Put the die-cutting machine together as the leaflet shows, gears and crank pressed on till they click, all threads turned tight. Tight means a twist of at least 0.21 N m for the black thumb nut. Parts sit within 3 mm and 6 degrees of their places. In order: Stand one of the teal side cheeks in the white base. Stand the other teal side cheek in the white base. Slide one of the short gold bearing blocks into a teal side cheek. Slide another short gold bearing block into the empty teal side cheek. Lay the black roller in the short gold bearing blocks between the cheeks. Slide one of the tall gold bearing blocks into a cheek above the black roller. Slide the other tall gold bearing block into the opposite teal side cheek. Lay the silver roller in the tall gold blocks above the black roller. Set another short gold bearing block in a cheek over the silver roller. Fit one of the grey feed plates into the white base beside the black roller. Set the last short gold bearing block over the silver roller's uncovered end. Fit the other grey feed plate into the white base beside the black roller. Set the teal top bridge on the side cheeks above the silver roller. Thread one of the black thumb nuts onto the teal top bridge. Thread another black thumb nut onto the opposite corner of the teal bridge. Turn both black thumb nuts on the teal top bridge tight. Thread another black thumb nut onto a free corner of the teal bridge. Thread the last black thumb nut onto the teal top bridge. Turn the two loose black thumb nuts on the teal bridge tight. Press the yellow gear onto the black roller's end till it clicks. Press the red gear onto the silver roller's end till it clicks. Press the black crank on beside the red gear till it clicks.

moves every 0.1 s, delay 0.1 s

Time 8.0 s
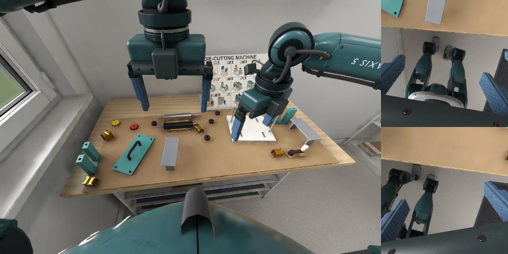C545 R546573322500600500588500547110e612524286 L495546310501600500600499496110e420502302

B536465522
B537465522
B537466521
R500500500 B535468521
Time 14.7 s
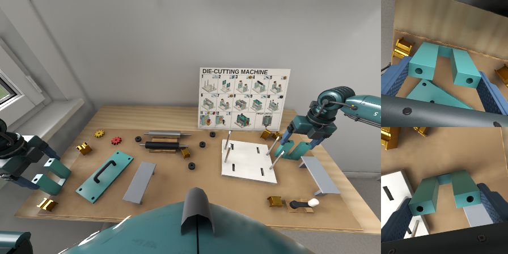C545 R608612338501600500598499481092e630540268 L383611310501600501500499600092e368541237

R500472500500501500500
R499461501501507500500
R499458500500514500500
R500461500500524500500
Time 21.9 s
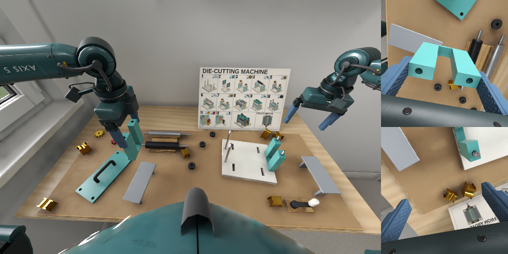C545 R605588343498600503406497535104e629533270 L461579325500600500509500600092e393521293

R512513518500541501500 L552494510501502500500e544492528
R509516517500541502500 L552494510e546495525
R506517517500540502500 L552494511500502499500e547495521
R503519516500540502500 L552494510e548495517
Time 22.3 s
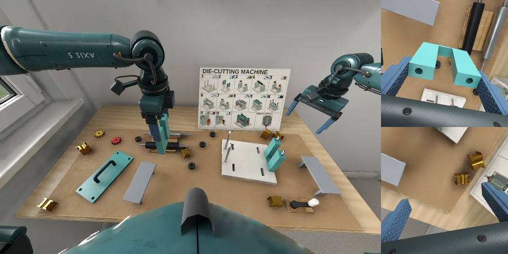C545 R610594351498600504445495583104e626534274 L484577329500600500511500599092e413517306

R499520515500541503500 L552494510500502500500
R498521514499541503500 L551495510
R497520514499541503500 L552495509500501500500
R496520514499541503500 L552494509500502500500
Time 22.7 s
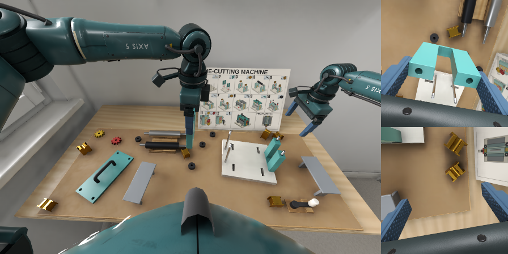C545 R611602358497600505504495600104e622538280 L507575333500600499514501599092e435516312

R496520513499540503500 L551494510
R496520513499540503500 L549496510501502499500
R496521514499541503500 L543500509
R496519513499538503500 L534504507501501500500
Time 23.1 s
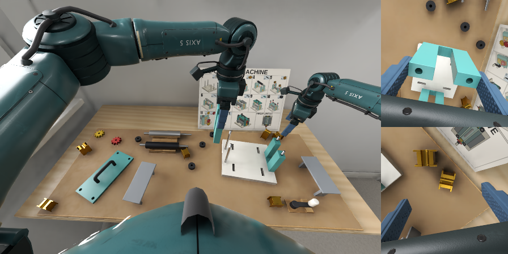C545 R609612364496600506561498579104e617542286 L530573337500600499516501599092e459518312

R497511508499523502500 L518504504
R499503502500507500500 L504501502
hold
hold
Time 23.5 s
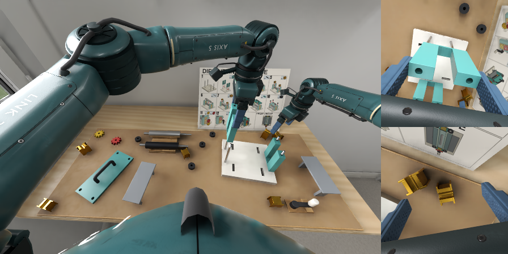C545 R608617367495600507586500552104e613545290 L540575339500600500517500598092e470520310

R501500500500500500500
hold
R500500500500500500460 L500500499
R499500500500500500460 L502502496
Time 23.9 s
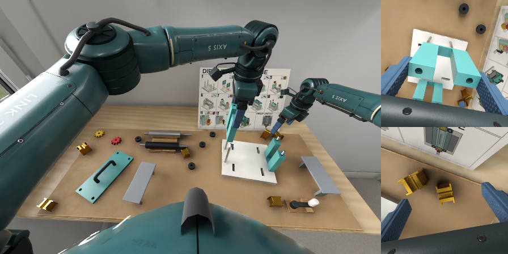C545 R608617367496600507586500552104e613545290 L539575339500600500517500599092e470520310

R500506499500500500460 L504504494499501500500
R500517498500500500460e498504501 L504505494
R500522499500500500460 L503505496500501499500
R500520500501500500466 L502506498
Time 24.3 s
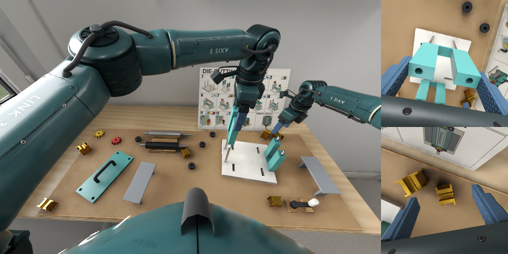C545 R608620367496600507586500552073e613546290 L541576337500600499518501598092e471521310

R500514500 L500506499500500500500
R500506500500500500500 L500509499
R500501500 L500512499
L500514500
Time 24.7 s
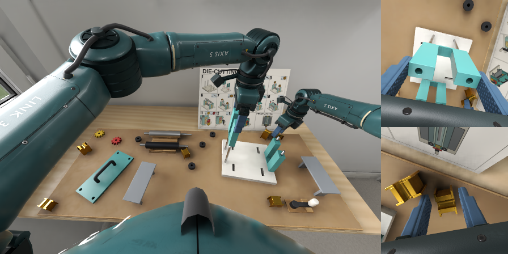C545 R608627367496600508586500552039e612549291 L541578337501600500518500598092e471522310

L500516499
L500517499
hold
L501517499
L501518500
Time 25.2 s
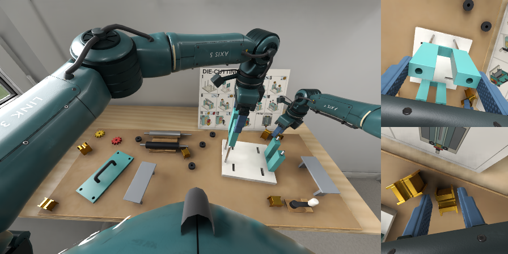C545 R608626367496600508586500552039e612549291 L541578337501600500518500598092e471522311

L500518500
hold
L499518500
L499519500
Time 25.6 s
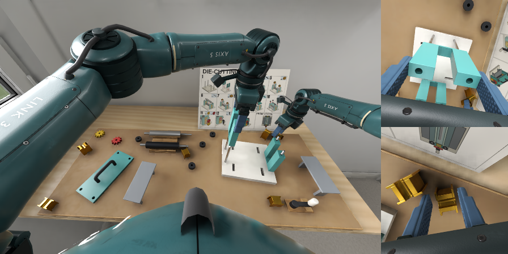C545 R608626367496600508586500552039e612549291 L541578337501600500518500598092e471522311

L500521499
L500522499
hold
hold
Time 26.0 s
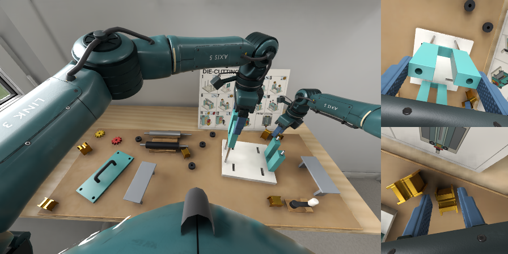C545 R608626367496600508586500552039e612548291 L541582337500600500519500598092e471523310

hold
L500497500
hold
hold
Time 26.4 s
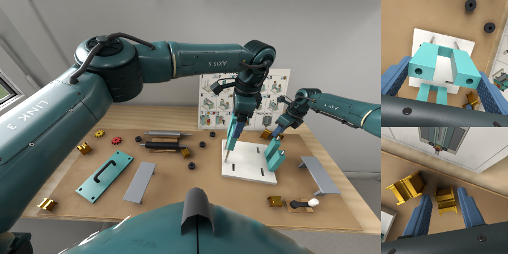C545 R608626367496600508586500552039e612548291 L541583337501600500519500598092e471524311

R500502500
hold
hold
hold
R500500500500500500461 L500515500
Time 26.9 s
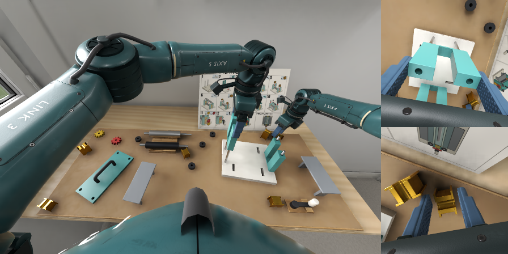C545 R608627367496600508586500552039e612549291 L541583337500600499519501598092e471524310

L500533500
L501544500
L501545500
L501537500
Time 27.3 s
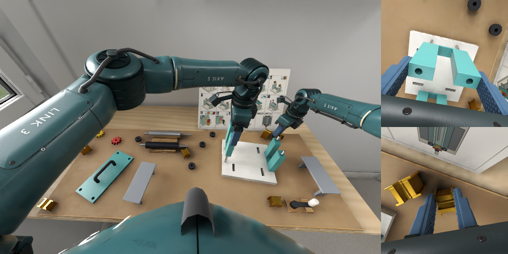C545 R608627367496600507586500552027e612549291 L541595337500600499518501598092e471531311

L501525500
L501511500
hold
hold
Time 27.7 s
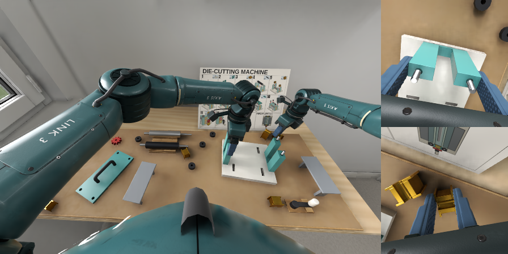C545 R608627367496600508586500552027e612549291 L541608337500600500518500598092e472537311

R499486499500496499500 L501500500500500500512
R498472496500490499500 L501498500
R496462492500478499500 L500486499
R494460489499466498500 L497473499
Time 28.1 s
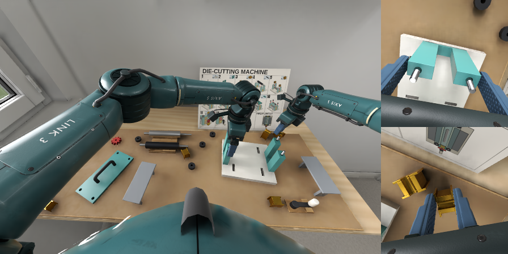C545 R607621366496600507582499558027e614545289 L541607337501600500518500598104e472537311

R493458488499461497500 L481474500
R492460487499461497500 L463484501500501501500e464482509
R490460485499459498500 L451492502e453482508
R490461483498459499500 L447497501500501502500e452489506
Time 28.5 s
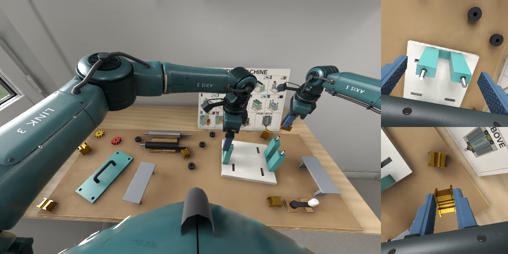C545 R604603361497600504539498592027e618538285 L533598337500600500519500598104e463530314

R488465479498460499500 L447500500e453493503
R484470475499460499500 L448500500500500502500
R481478470499460500500 L448500499500500502500
R479486466498460501500 L447500497500501502500
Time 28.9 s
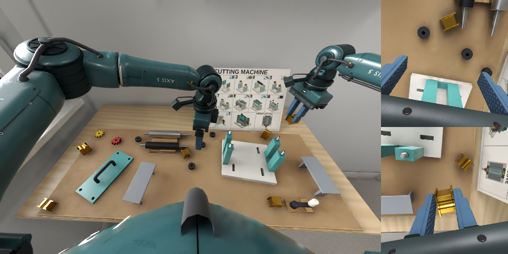C545 R599587352498600500477500597027e622532280 L510597337498600500519500598104e441526315

R478494464498460501500 L447500493500501502500
R477500464498460501500e509498485 L449500489500501502500
R478508465498460502500 L450500484501501502500
R480515468497461502500 L451500480500500502500
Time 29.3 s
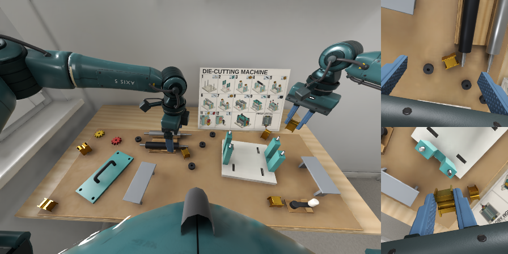C545 R589584337498600496425501566027e627531273 L487597334496600501521500598104e420524310

R488526480498466502500 L452500477500500502500
R496531493499474502500 L453500475500501503500e461496474
R500522499499485501500 L454500474e461497470
L454500475500500502500
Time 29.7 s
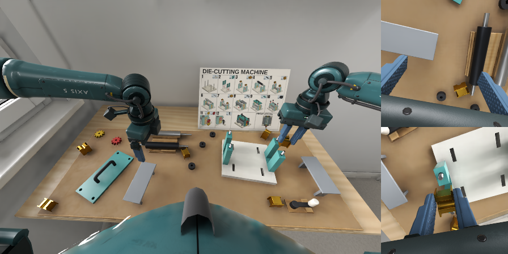C545 R584594328499600492402500521027e628534271 L465597324493600502522499598104e401522300

L453500475500500502500
R499499500 L453500475500501502500
L453502475500501502500
L452505476499500503500
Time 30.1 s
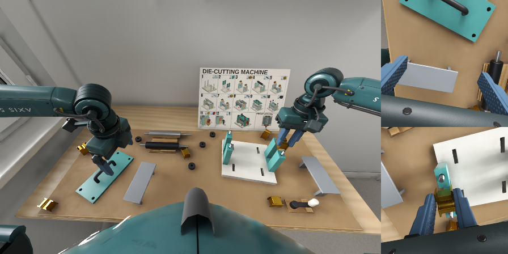C545 R584596328499600492401500517027e628535271 L445597313491600503523499597104e383525282

L451508478499500503500
L452511480
L452514482500500502500
L452517483500500503500
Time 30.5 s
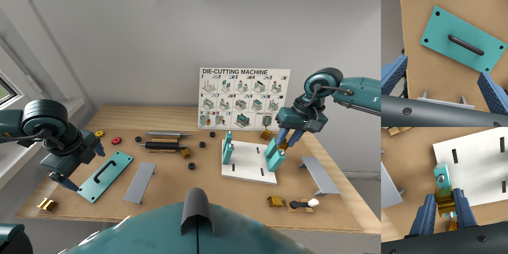C545 R584596328499600491401500517027e628535271 L424601304489599503523500597104e370534258

L452518484
L452519485500501502500
L452519486500501502500
L453519486499500502500e505511461
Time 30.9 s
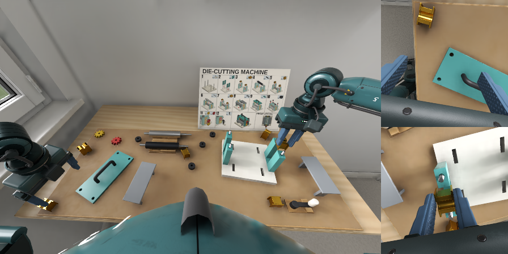C545 R584596328499600492401500517027e628535271 L403609297486599504524499597104e368543234

L458517487499500502500e506510469
L465514489500501502500
L479508494
hold
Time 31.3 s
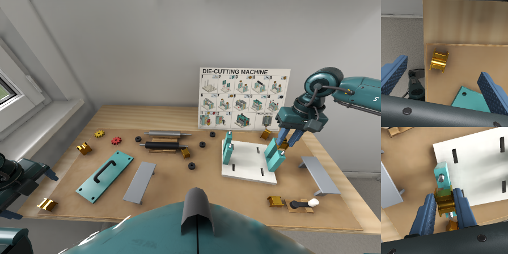C545 R584596328499600492401500517027e628535271 L384616292484599504525500597104e371546219

L500500500
hold
hold
hold
R500499500
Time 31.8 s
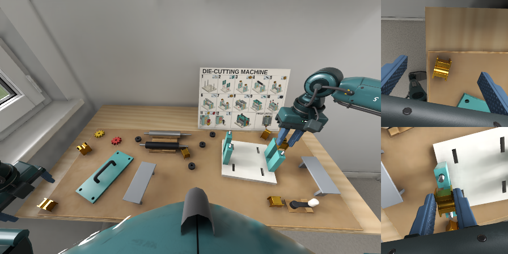C545 R584596328499600491401500517027e628535271 L383617291483598504525500597104e371546218

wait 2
R500502500 L500511500500500500460
R500506500501499499500 L499522500500501500460
R500506500 L499523500500501500460e496490510
R500503500 L500517500501500500460e497489511
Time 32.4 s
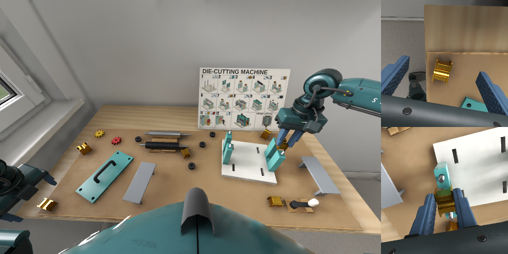C545 R584597328500600492401501516027e628535271 L382622291483599504526500597095e370546220

R500503500 L500510500500500500460
R500504500 L500503500500500500463
hold
hold
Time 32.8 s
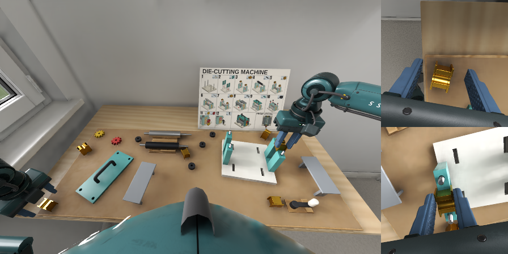C545 R584599328500600492401501516027e628536271 L382627291483598504526500597059e369543223

hold
hold
R500514500 L500500500500500500461
R500529500
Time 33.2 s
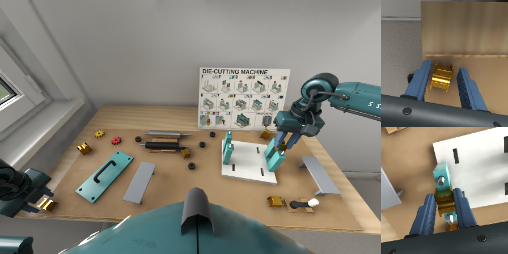C545 R584599328500600492401501516027e628536271 L382626291483598504526500597040e369543223

R500538500
R500540500
R500533499e496508506
R500521500
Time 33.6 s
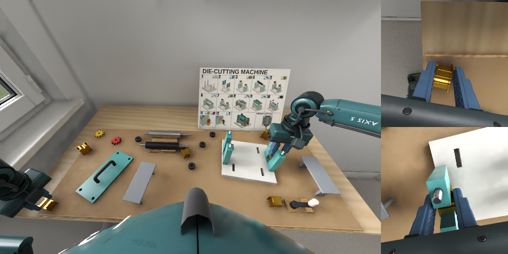C545 R584615328500600492401501516027e627541273 L382626291483598504526500597027e369543223

R500509500
hold
hold
R500499500500500500510 L507489502500502500500
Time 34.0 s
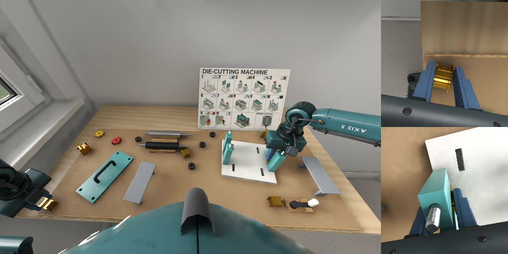C545 R584621328500600492401501516027e626542274 L382627291483598504526500597027e369543223

R500498500500500500509 L516477505500505499500
R501488500 L527470509499508499500
R501476500 L535468512499510499500
R500465500 L539467513499512499500
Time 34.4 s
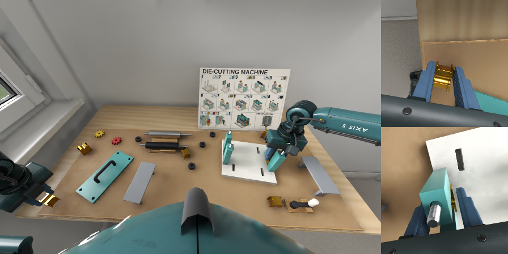C545 R584618328500600492401501516036e627542274 L389618293484599505533500594027e369542224

R498457500 L540466513499512499500
R492457500 L539467513500512499500
R485459500 L540467514500512499500
R481465501 L540468514499512499500
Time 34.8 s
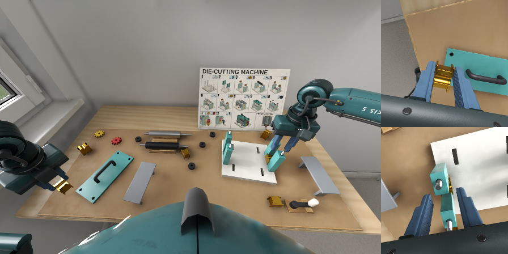C545 R582601328500600493401501516036e628536272 L406603299486599507550501587027e368540236

R482473501499500500500e493487510 L540469514499512498500
R488484500 L542471514500512498500
L544476514500511499500e513478549
L547481515500512499500
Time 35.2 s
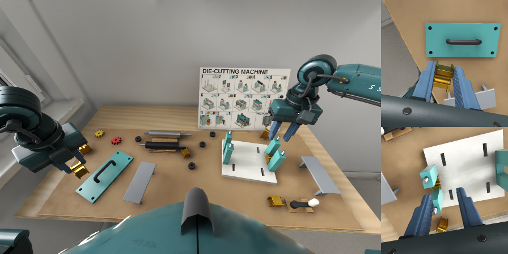C545 R575588328500600492401501516036e625531276 L424589304489599508565501576027e370535255

L549486516500512499500
L550493516500512499500
L551497516500512499500
L551500516500512499500
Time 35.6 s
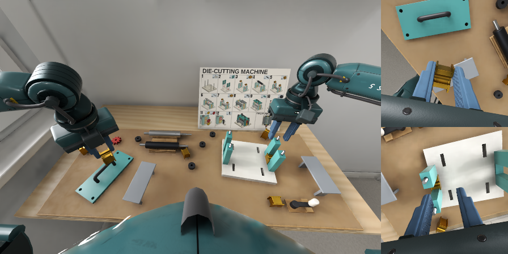C545 R575588328500600492401501516036e625531276 L445583311491599510578501563027e380525279

L551500516501512499500
L551500516501512499500e542491537
L550500516501512499500e543491532
L550500516500512499500
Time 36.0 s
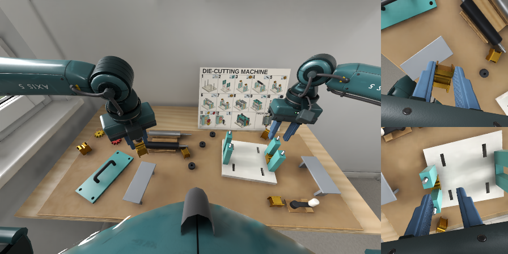C545 R575588328500600492401501516036e625531276 L468583317494599511588500548027e398521298

L550500516500513499500
L550499516501512500500
L551499516501512500500
L550500515501512500500
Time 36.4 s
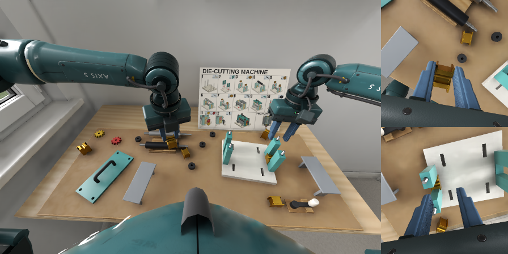C545 R575589328500600492401501516036e625531276 L490583324496599512595500531027e418520309

L549500516501512499500
L549499516501512499500
L549500516501512500500
L549500516502512500500
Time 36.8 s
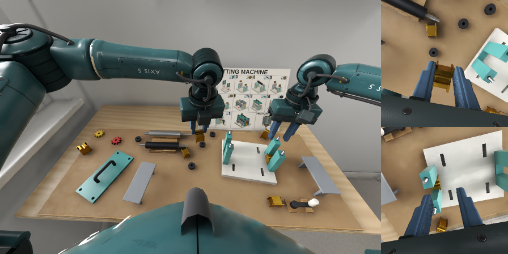C545 R575589328500600492401501516036e625531276 L513583331499599514599499513027e439522314

L550501517502512500500
L547507516502512500500
L542515514502512500500
L525525510501510500500
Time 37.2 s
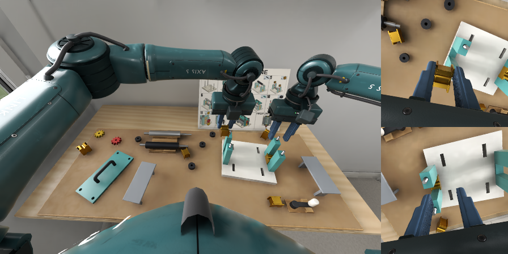C545 R575589328500600492401501516036e625531276 L535585337501599516600500494027e461526313

L508532505501507500500
L499522503501504500500
hold
L499500500
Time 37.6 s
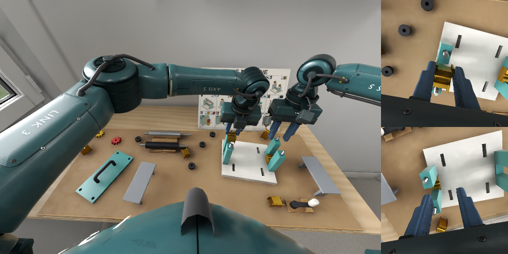C545 R575589328500600492401501516036e625531276 L542596340503599517599500483027e468532312

hold
hold
hold
hold
L499499501
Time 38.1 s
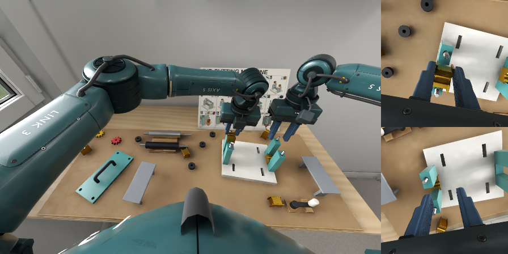C545 R575589328500600492401501516036e625531276 L542596340503599517599500483027e468532313

hold
hold
hold
L500502499
L499505498501500499500
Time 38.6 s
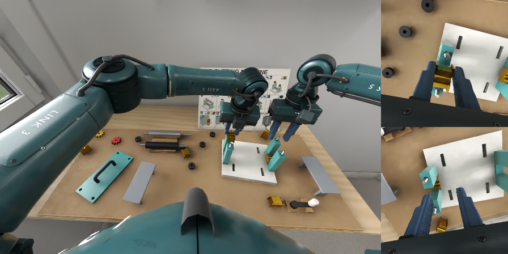C545 R575589328500600492401501516036e625531276 L541596340503599517599500483027e467532313

L499505499
L499503500
L500503500
L500504500
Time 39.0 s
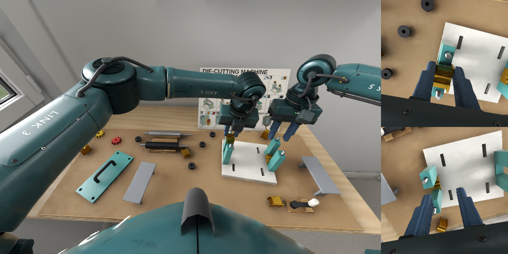C545 R575589328500600492401501516036e625531276 L541598340504598518599499483027e467533313

hold
hold
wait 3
L501500499
hold
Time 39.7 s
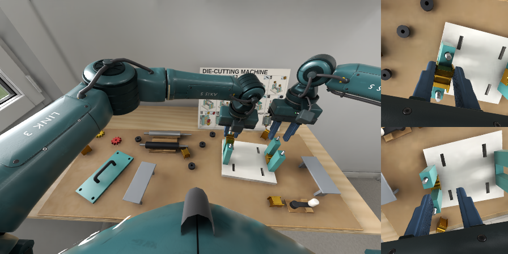C545 R575589328500600492401501516036e625531276 L541599340504598518599499483027e467534313

hold
L500499500
hold
L500502500
L500514500
L500528499
